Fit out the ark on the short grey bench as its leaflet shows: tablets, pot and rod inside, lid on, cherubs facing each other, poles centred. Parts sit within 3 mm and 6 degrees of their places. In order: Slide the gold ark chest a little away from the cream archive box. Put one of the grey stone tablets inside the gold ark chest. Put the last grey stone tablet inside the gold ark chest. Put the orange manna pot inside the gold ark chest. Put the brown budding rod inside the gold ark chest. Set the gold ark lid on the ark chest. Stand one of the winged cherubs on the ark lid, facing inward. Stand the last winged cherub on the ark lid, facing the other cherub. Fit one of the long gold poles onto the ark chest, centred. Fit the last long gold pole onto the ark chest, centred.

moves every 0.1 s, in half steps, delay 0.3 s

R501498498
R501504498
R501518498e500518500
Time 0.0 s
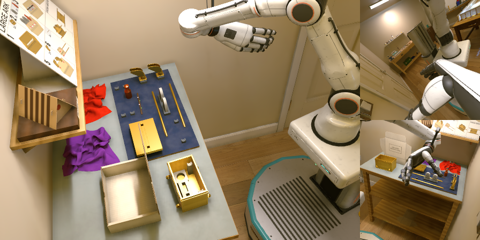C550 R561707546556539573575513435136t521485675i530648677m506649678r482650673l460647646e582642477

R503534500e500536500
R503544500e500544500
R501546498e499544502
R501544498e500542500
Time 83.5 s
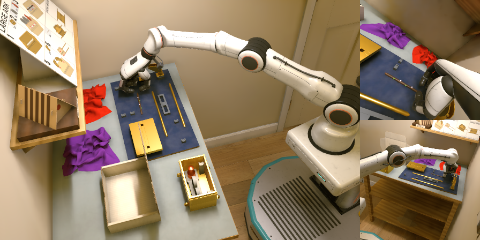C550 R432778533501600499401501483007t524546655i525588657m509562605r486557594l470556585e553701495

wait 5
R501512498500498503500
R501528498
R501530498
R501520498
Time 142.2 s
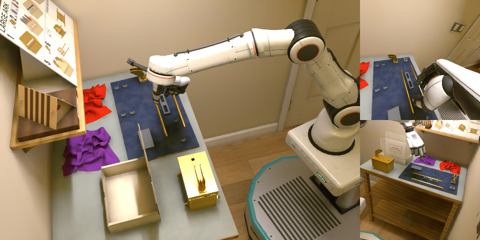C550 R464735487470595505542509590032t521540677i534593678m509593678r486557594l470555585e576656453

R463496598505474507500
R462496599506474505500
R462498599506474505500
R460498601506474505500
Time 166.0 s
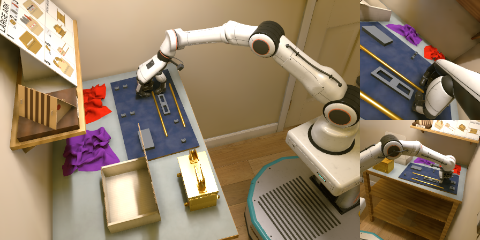C550 R450784532500600499405500470006t525546655i525587656m509561605r486557594l469556585e562685495

Ri501495500
Rt500503500
Rt500503500i500495500
Rt500504500i500495500
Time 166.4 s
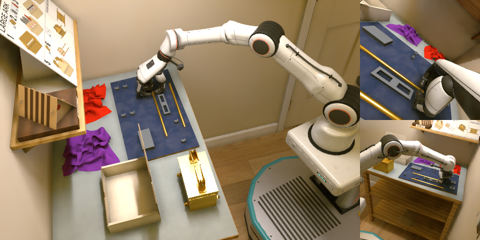C550 R450784532500600499405500470000t525551655i526581657m509561605r486557594l469556585e562685495

Rt500501499i500498499l501500499
Rt500503498i500498498m500500497r500500497l501500497
Rt501505497i501495497m500500496r500500496
Ri501495498m500500496r500500496l500501497
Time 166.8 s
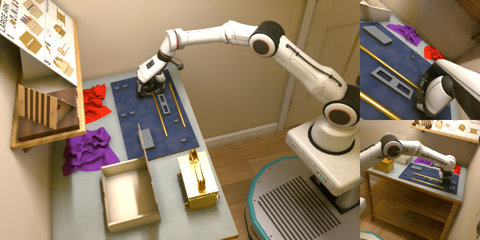C550 R450784532500600499405500470000t524553655i526578657m509561605r486557594l469556585e562685495

Ri501496499m500500497r500501497l500501498
hold
Rl501500499
R501494498
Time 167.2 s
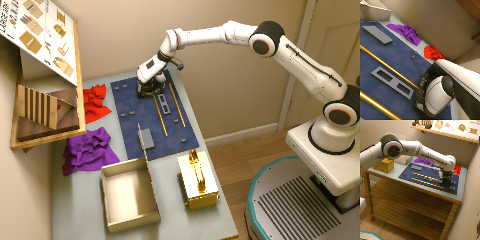C550 R450784532500600499405500470000t525553654i526577657m509562601r486557590l470557581e562685495

R501488498t500505498i500495498m500500498r500500499l501500499
R503482500497500500500
R502476501493500499500t500507497i501494497m500501497r500501498l500500498
R502474501490500496500
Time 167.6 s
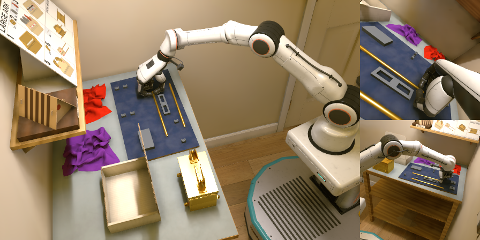C550 R449783532500600499405500470000t525553655i526577657m509562600r486558589l470557580e562685495

R502474501488500495500t501508497i501493496m500500498r500501497l500501498
R502476501485500495500
R500476503485500495500t502509496i502492495m500500498r500501497l500501498
R502476501485500495500
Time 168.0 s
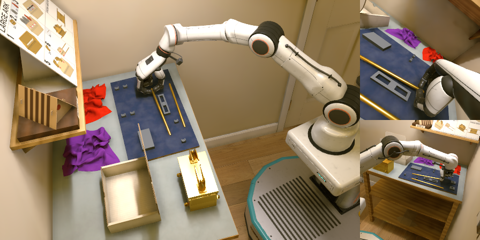C550 R450778532502600493405500470000t524554655i526577657m509562597r486559586l470557578e562687497

R503472500485500495500t501510496i502491495m500501497r499501498l501500498
R509476484487500497500
R517484456493504499500t501511495i501489494m500501498r500501498
R525488432497506500500m500500498l500501499
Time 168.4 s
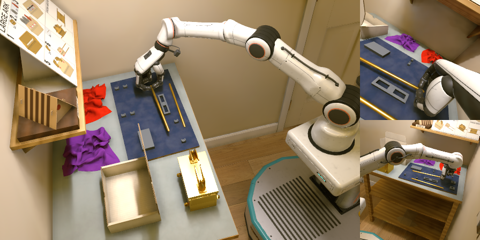C550 R449773532506598482405500470000t525554655i527577657m509563594r486560584l469558576e560694500

R532492417500506500500t502511494i503488493r500501498l500501498
R533496413503506500500
R536498407503506500500t502512494i503487493m500501498r499501498
R535496408503506500500
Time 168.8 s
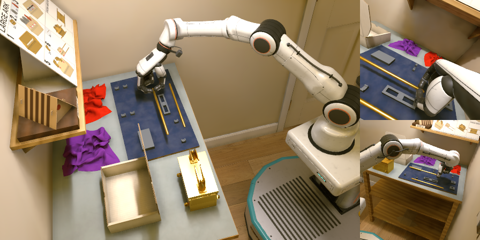C550 R454771519505598479404499473000t524554655i526577657m509563592r486560582l469559574e565680493

R530502420503504500500
R523504430503502500500
R517506446
R513504461501500498500
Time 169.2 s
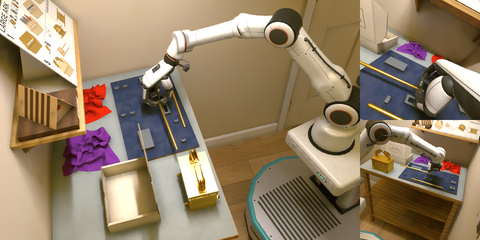C550 R461771500504598481402500478000t525554655i529577657m509564590r485561580l469559573e573665482

R507504480
R504500493
hold
hold
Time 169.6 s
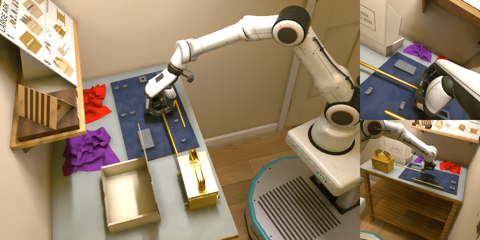C550 R463773492504598483402500479000t525554655i529577657m509564590r485561580l469559573e575661478

hold
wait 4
R504500498502502501500
R507500495506504502500
R508502494509506502500
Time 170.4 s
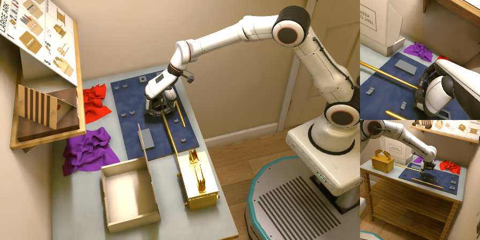C550 R463773492505598482402501478000t525554655i529577657m509564590r485561580l469559573e575661478

R505502494507506501500
R505502497507506501500
R507502495507504501500
R509502487506504500500
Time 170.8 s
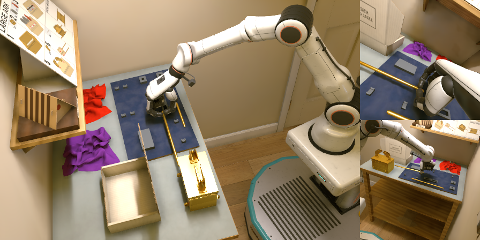C550 R464774491503599487402501482000t525554655i529577657m509564590r485561580l469559573e577659475

R509502481
R506498481
R505500485502500501500
R504500490
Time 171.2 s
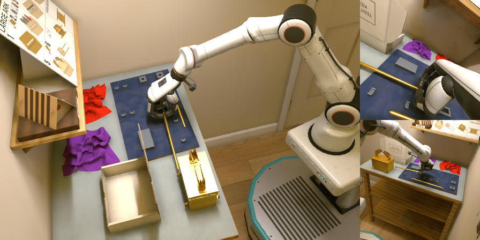C550 R465775489503600490401501485000t525554655i529577657m509564590r485561580l469559573e578657473

R504498493
R504498495t502512494i500487491m500500499r500500499l500501499
R503498497
hold
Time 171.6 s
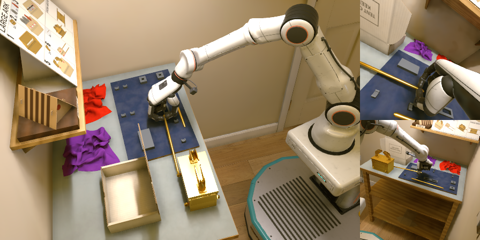C550 R466775487502600491401501485000t525554655i529577657m509564590r485561580l469559573e579657472

hold
hold
R501498498497500500500
R503498497496498499500
R504498498496498499500
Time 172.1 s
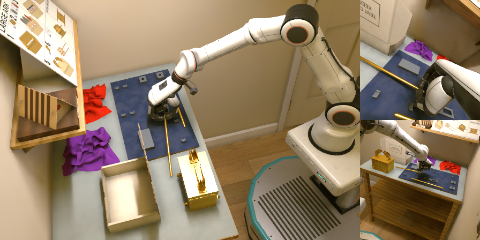C550 R466775486502600491401501485000t525554655i526577657m509564589r486561580l468560572e579657472

R503498500496498499500
R501498498
hold
R501498498499500502500
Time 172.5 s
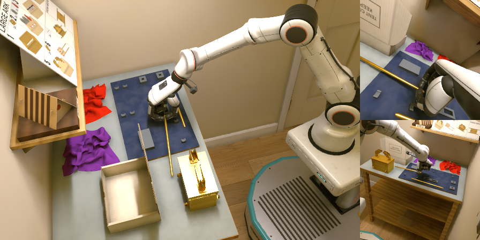C550 R466775486503599488401501484000t525554655i526577657m509564589r486561580l468560572e578657473

hold
hold
hold
R503498500499496502500
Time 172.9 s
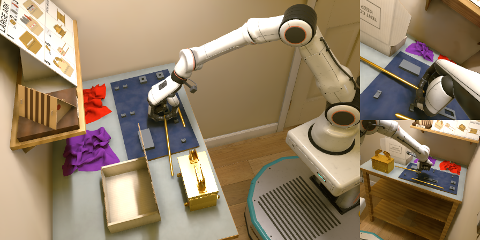C550 R466775486503599487401501484000t525554655i526577657m509564589r486561580l468560572e578658473

R503498500497494500500
R502498501497492500500
R502496501497492500500
R503498500497494500500
